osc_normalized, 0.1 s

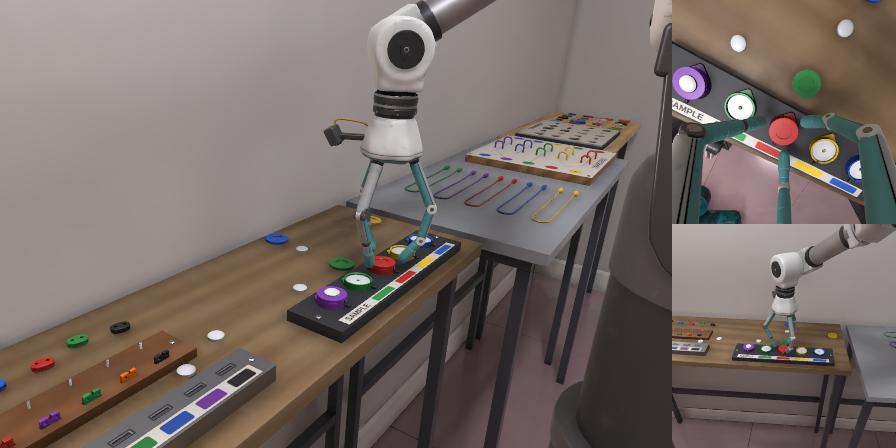R 382 -344 42, 0 0 -100, -1 -100 0, 49, tips 0 -32 200, 26 15 200, -27 16 200. Base. Camera 21 338 374, 51 -78 -35, -82 -56 6

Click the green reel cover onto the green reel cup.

[0.039, -0.003, 0.041, 0.000, -0.001, 0.087, 0.47, 0.000, 0.004, 0.006, -0.006, 0.000, 0.001, 0.000, 0.000, 0.000, 0.000, 0.000, 0.000]
